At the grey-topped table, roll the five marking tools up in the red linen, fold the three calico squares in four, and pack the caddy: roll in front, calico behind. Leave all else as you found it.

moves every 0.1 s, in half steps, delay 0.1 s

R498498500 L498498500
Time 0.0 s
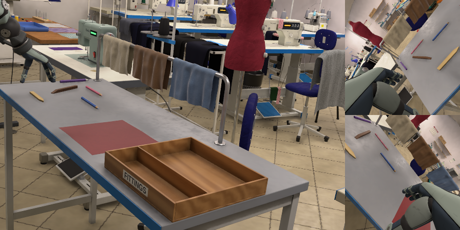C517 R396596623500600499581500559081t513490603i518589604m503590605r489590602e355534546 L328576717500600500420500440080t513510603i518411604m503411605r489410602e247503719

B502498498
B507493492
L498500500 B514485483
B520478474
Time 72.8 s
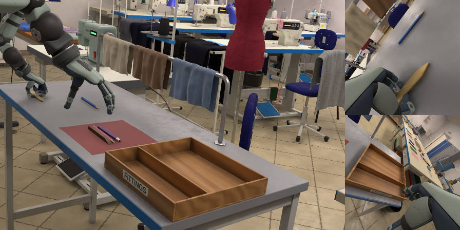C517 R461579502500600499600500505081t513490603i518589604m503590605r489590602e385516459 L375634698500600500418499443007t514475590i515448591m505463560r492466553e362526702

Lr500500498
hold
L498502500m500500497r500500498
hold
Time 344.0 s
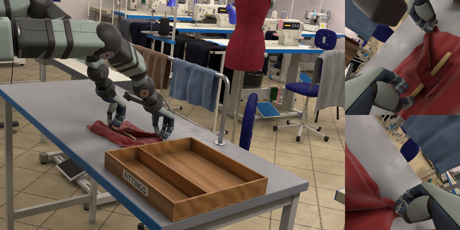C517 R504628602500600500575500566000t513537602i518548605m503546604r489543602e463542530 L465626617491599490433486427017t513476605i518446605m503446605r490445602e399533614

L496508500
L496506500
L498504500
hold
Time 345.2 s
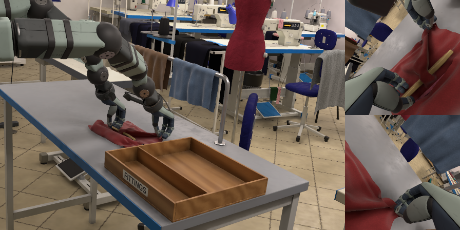C517 R504628602500600500575500566000t513537602i518548605m503546604r489543602e463542530 L465628617491599490433486427018t513476605i518446605m503446605r490445602e399534614

hold
hold
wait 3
Lt500498500i500501500m500501500r500501500
Lt500496499r500504500
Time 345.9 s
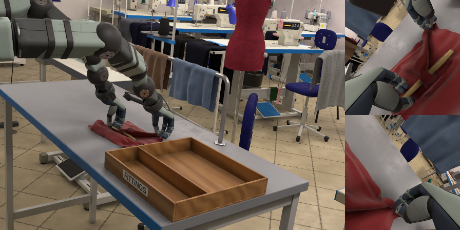C517 R504628602500600500575500566000t513537602i518548605m503546604r489543602e463542530 L465628617491599490433486427017t513476605i518446605m503446605r490446602e399534614

Lt500499500r500501500
Lt500498500r500502500
Lt501493498i499504499m500502499r500504500
Lt500498500i500502500m500502500r500502500
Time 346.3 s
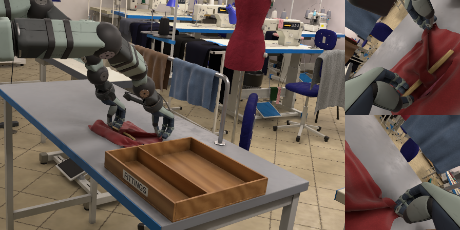C517 R504628602500600500575500566000t513537602i518548605m503546604r489543602e463542530 L465628617491599490433486427013t513473604i518447605m504447605r490448602e399534614

Lt500497499m500501500r500503500
Lt500492498i500504499m500502500
Lt501483494i499509497m500505498r500502499
Lt502483493i499510496r500503499
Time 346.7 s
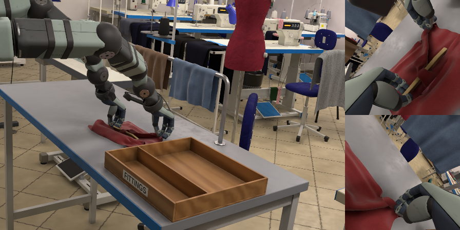C517 R504628602500600500575500566000t513537602i518548605m503546604r489543602e463542530 L465628617491599490433486427005t513467603i518450605m504449605r489450602e399534614

Lm500505498r500504499
Li500510496
Lt501488495
Lr501503499
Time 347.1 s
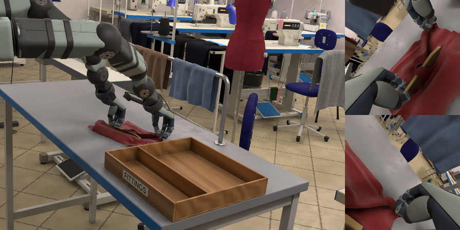C517 R504628602500600500575500566000t513537602i518548605m503546604r489543602e463542530 L465628617491599490433486427003t514466602i517450605m503451604r489452602e399534614

hold
hold
hold
hold
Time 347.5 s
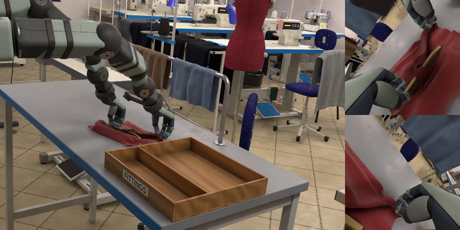C517 R504628602500600500575500566000t513537602i518548605m503546604r489543602e463542530 L465628617491599490433486427003t514466603i518450605m503451604r490452602e399534614

hold
hold
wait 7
R496498498
R496496496 L496496502
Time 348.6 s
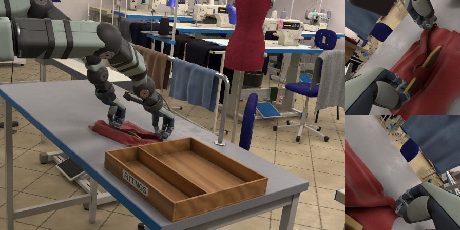C517 R504628602500600500575500566000t513537602i518548605m503546604r489543602e463542529 L465628617491599490433486427003t514466603i518450605m503451604r490452602e399534614

R497496492
R495496489 L494494503t499488495
R495496489 L492494503
R495496489 L492492503
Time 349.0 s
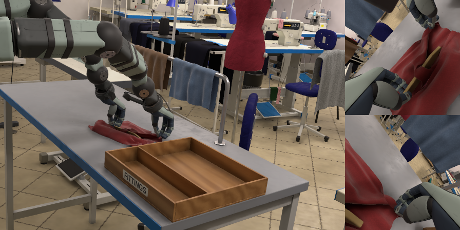C517 R504628600500600500575500566000t513537602i518548605m503546604r489543602e464541528 L464627618491599490433487427003t513466603i518450605m503451604r490452602e399533615

R493498489 L492494503
R495498489 L489494505
R497496492 L489494507
R497496494 L489494507
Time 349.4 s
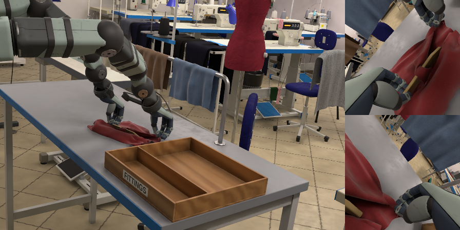C517 R503628598500600500575500566000t513537602i518548605m503546604r489543602e465540526 L463626619491599490433486427003t513466603i518450605m503451604r490452602e398532616

L489496507
L487496505
L487496505
L489496507
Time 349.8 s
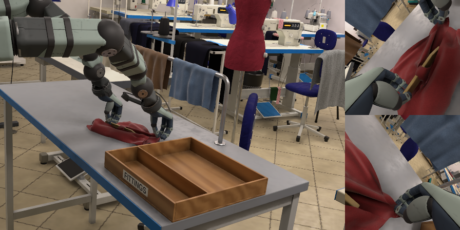C517 R503628598500600500575500566000t513537602i518547605m503546604r489543602e465539525 L461625620491599490433486427003t513466603i518450605m503451604r490452602e396531618

L489496507
L487496507
R498498498 L487496507
R496498496 L489496505
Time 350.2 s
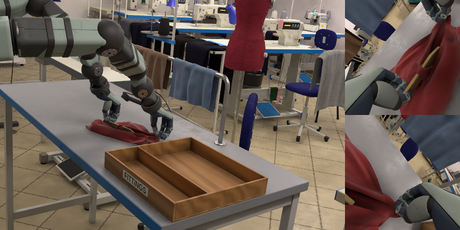C517 R503628598500600500575500566000t513537602i518547605m503546604r489543602e465539525 L459625622491599490433486427003t513466603i518450605m503451604r490453602e395530620

R497498494 L489496505
R499498494 L487496507
R498498496 L487498507
L487498507
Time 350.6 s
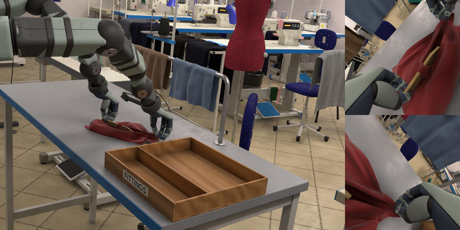C517 R503628597500600500575500566000t514537602i518547605m503546605r489543602e465539525 L457624623491599490433486427003t513466603i518450605m503451604r490453602e394529622

L489498507
L489496507
L487496507
L487496507
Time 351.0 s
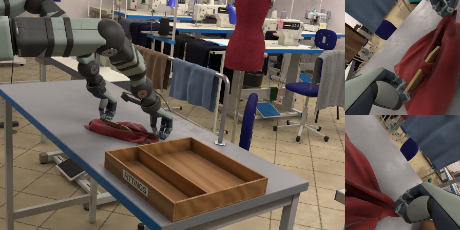C517 R503628597500600500575500566000t514537602i518547605m503546605r489543602e465539525 L455624624491599490433486427003t513466603i518450605m503451604r490453602e392528623

L489496505
R498498498 L489498505
L489498505
L489498505
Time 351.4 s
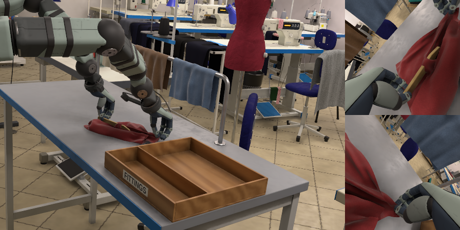C517 R503628597500600500575500566000t514537602i518547605m503546605r489543602e465539525 L454624626491599490433486427003t513466603i518450605m503451604r490453602e391527624

hold
hold
Lt498489496i499511496r500503499
hold
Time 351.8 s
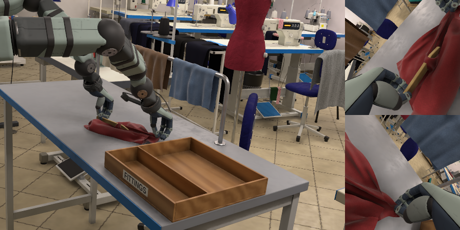C517 R503628597500600500575500566000t514537602i518547605m503546605r489543602e465539525 L453624626491599490433486427003t513466603i518450605m503451604r490453602e391527625

hold
Lt498487495i500511496
hold
hold
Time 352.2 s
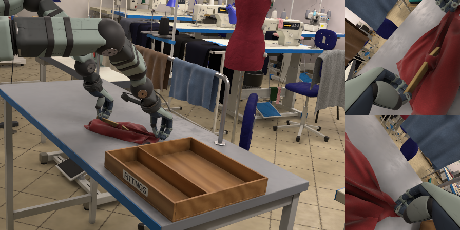C517 R503628597500600500575500566000t514537602i518547605m503546605r489543602e465539525 L453624626491599490433486427003t513467603i517450605m503451604r490454602e391527625

hold
hold
hold
hold
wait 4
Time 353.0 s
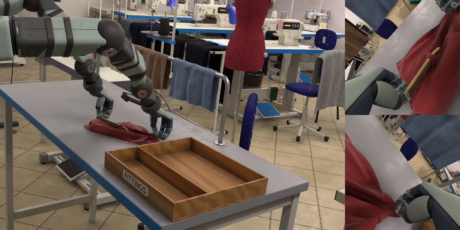C517 R503628597500600500575500566000t514537602i518547605m503546605r489543602e465539525 L453624626491599490433486427003t513467603i517450605m503451604r490454602e391527625

hold
hold
hold
hold
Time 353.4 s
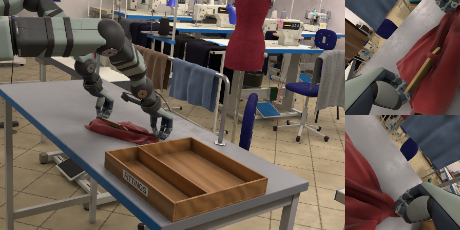C517 R503628597500600500575500566000t514537602i518547605m503546605r489543602e465539525 L453624626491599490433486427003t513467603i517450605m503451604r490454602e391527625

hold
hold
hold
hold
